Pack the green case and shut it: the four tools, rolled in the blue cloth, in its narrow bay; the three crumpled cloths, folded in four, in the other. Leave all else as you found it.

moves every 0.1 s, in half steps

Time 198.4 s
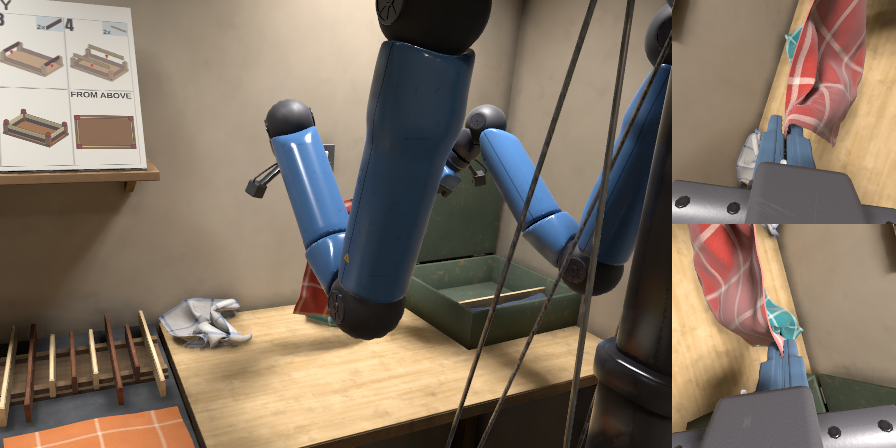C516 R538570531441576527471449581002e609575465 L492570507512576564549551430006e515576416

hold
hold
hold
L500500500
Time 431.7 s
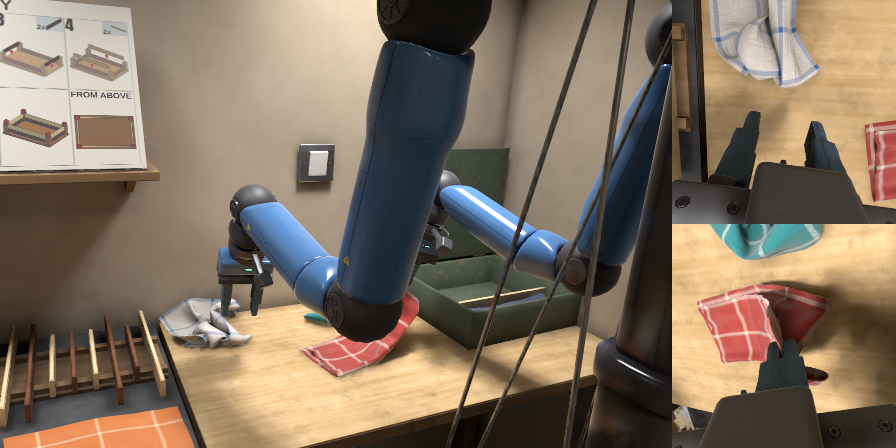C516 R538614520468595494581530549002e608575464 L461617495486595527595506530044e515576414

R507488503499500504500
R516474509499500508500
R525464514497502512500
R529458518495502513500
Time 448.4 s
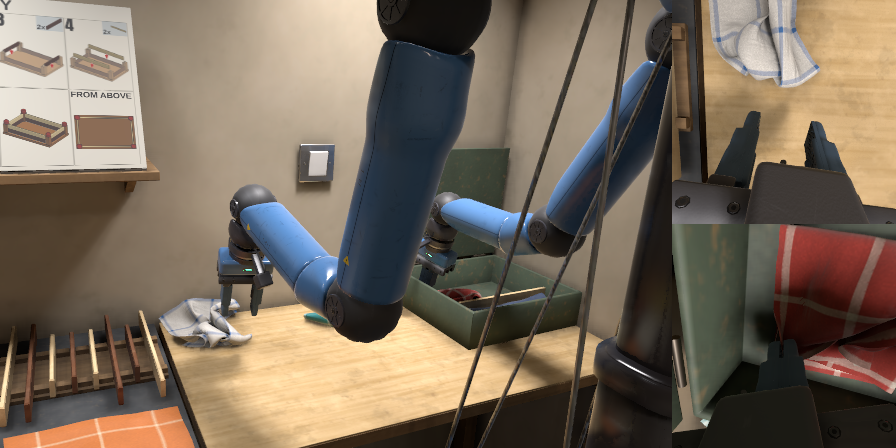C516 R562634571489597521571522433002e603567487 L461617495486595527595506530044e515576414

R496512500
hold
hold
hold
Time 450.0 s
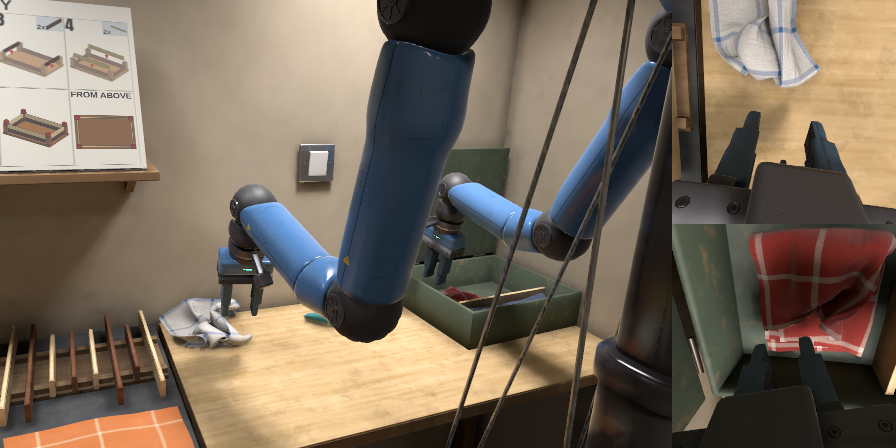C516 R567623567492598515561517422029e605568485 L461617495486595527595506530044e515576414

R506492496
hold
hold
R500498500
R503498499500502500508
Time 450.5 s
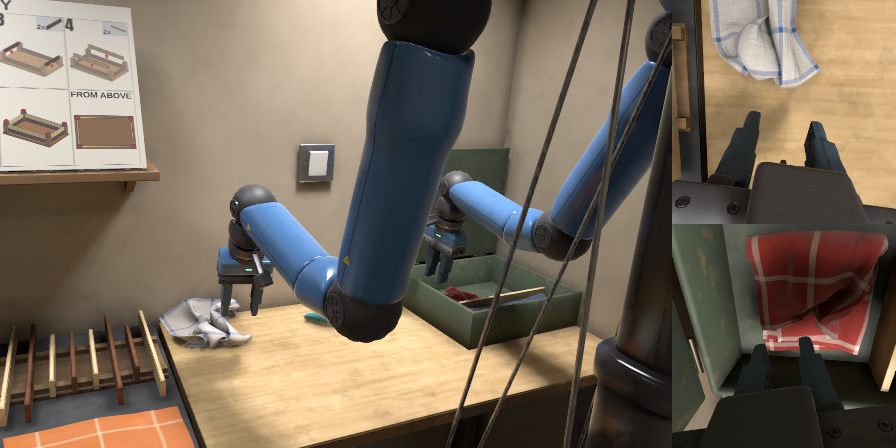C516 R568622567492599515560517422029e605568485 L461617495486595527595506530044e515576414

R509502495498506499500
R516508491496510500514
R521508491496512500500
R522508489496512499521
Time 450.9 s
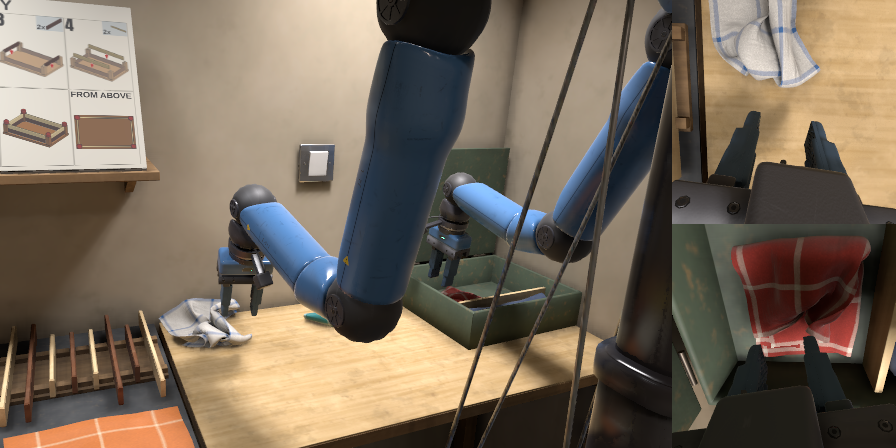C516 R571623565493599513555515418043e606569484 L461617495486595527595506530044e515576414

R520508488496512499500
R519508490496510500500
R513504494496506500500
hold
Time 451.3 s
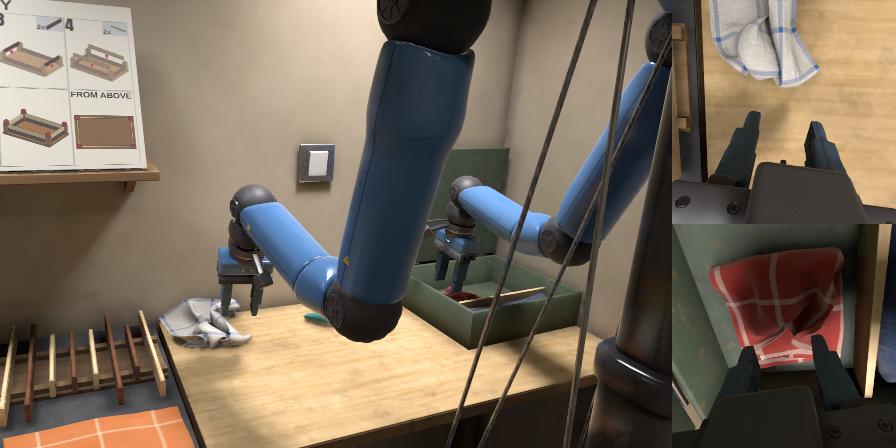C516 R575625563494599510549512413050e607569483 L461617495486595527595506530044e515576414

hold
R498500499
hold
hold
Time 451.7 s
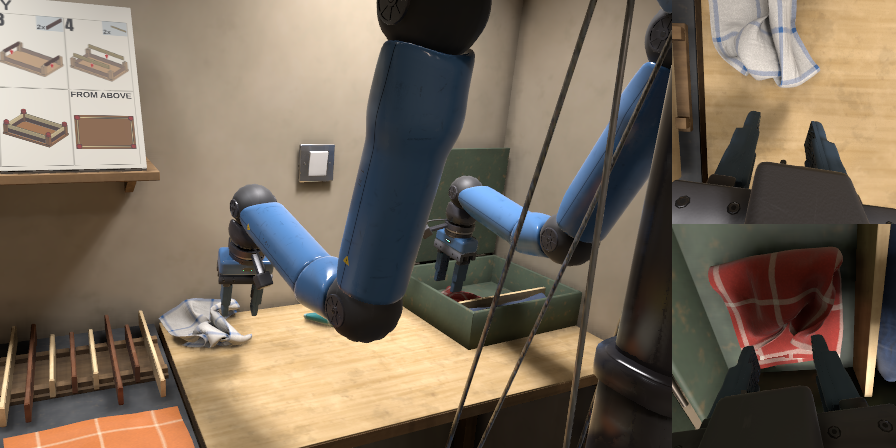C516 R575625563494599510549511413050e607569483 L461617495486595527595506530044e515576414

R497508497498504499492
R492516493494508498484
R491522490493512497500
R493530491491516496487
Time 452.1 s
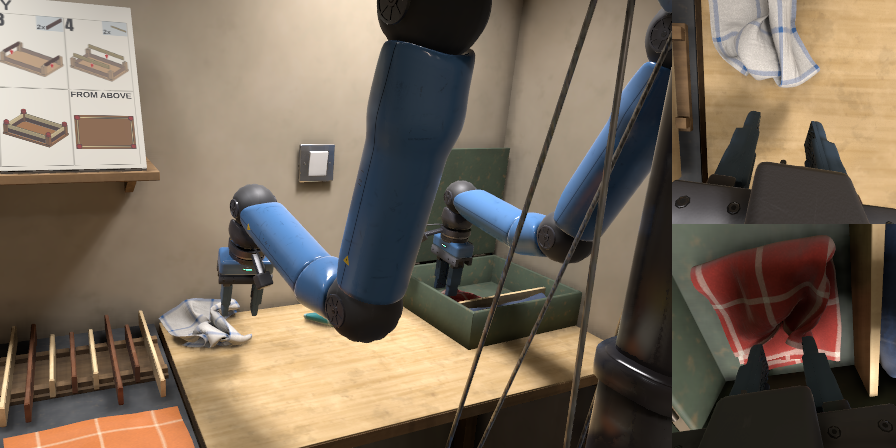C516 R573629562497600506542507410032e606569484 L461617495486595527595506530044e515576414

R495534491493512497500
R498532495496508499500
R499528497498506499500
R501520498
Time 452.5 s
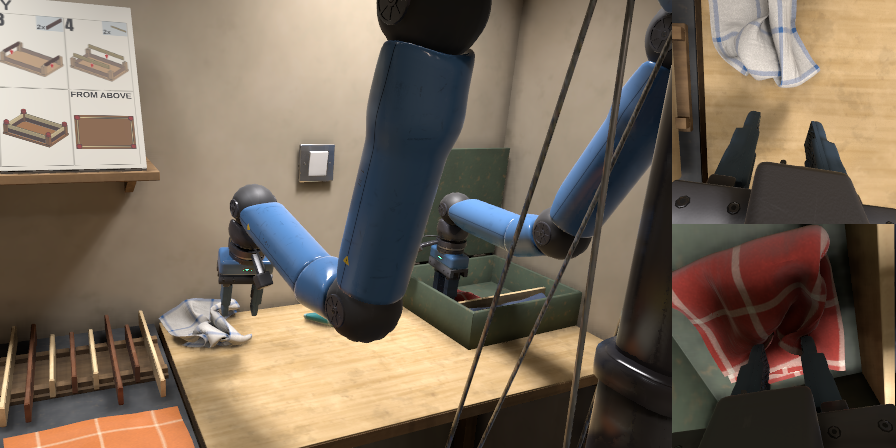C516 R573636561498600503536503407032e605567486 L461617495486595527595506530044e515576414

R500510500
hold
R500500500
R500500500500500500490
R500500500500500500490
R500498500500500500490
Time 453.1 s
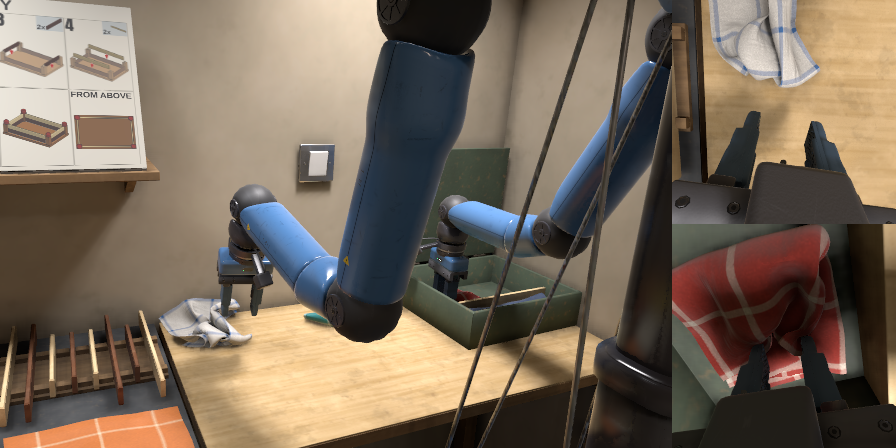C516 R573637561498600503536503407032e605567487 L461617495486595527595506530044e515576414

hold
R501500498500500500492
hold
R500500500
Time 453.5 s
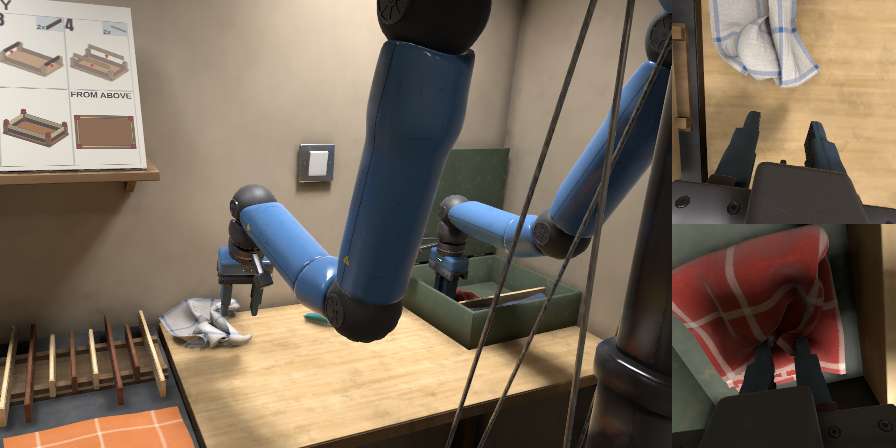C516 R573637561498600503536503407022e605567486 L461617495486595527595506530044e515576414

hold
hold
hold
R500498500500500500493
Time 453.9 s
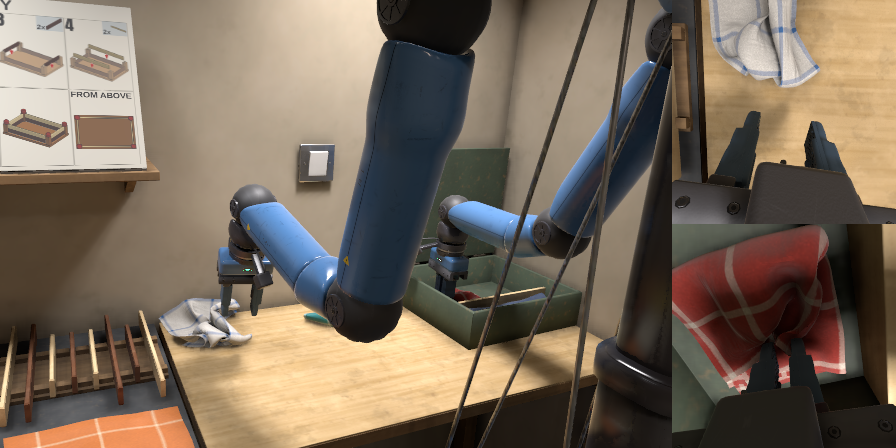C516 R573637561498600503536503407014e605567487 L461617495486595527595506530044e515576414

R500500500500500500493
R500500500500500500495
hold
hold
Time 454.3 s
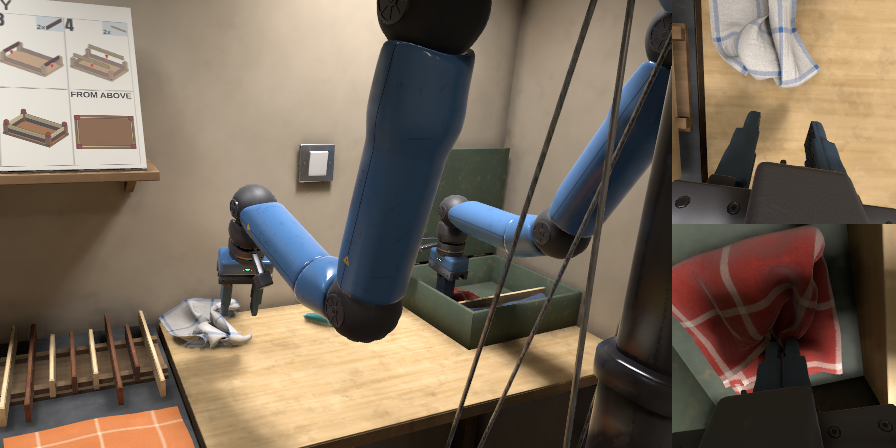C516 R573637561498600503536503407005e605567487 L461617495486595527595506530044e515576414

hold
hold
hold
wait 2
R500492494496500499500
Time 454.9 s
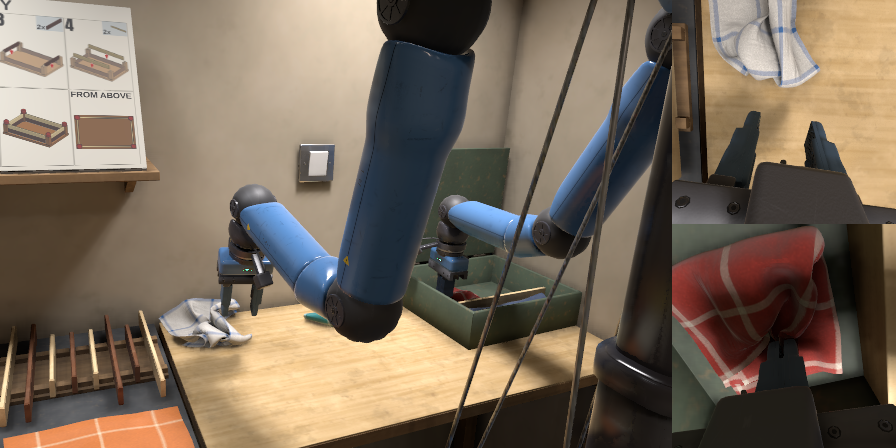C516 R573637561498600503536503407002e605567487 L461617495486595527595506530044e515576414

R501486487493498497500
R499488480491496494500
R500492472488496493500
R500496468487496495500
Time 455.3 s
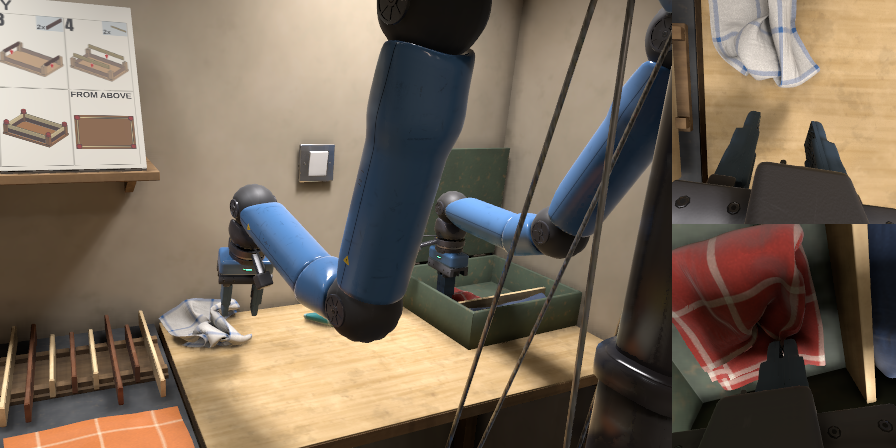C516 R573634557502600496538495408002e604567487 L461617495486595527595506530044e515576414

R500498468489494496500
R500504468488492497500
R499508470487492499500
R501510475487494499500
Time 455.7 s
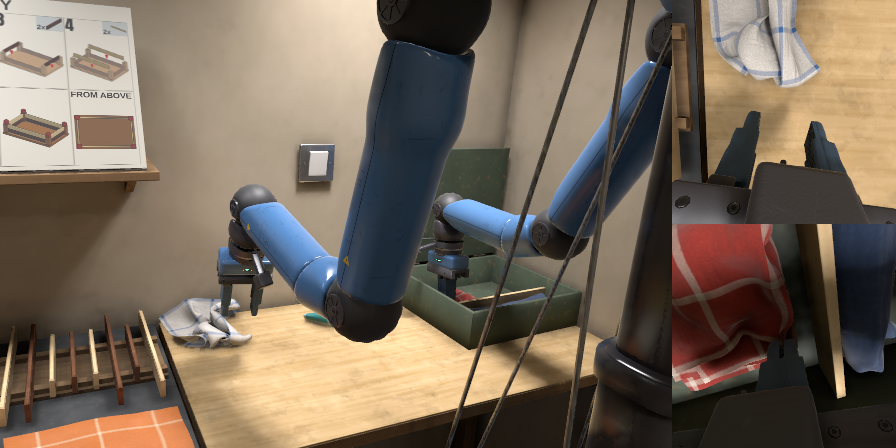C516 R573635550505599487543486411002e604568486 L461617495486595527595506530044e515576414

R501508481491496501500
R500504489496496500500
hold
R500500500
